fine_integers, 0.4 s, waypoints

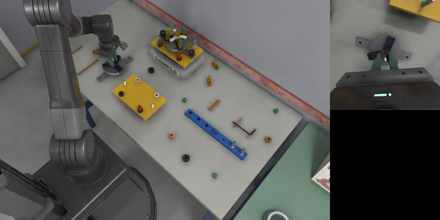R 459 302 60, 0 0 -100, -94 -34 0, 20. Base. Camera 34 -464 1068, 35 35 -87, 69 -72 -1
45871,30180,5965,-25749,17979,-29,2042,0,0,0

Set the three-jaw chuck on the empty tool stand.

45856,30143,5971,-25744,17978,-33,42,2,4,2
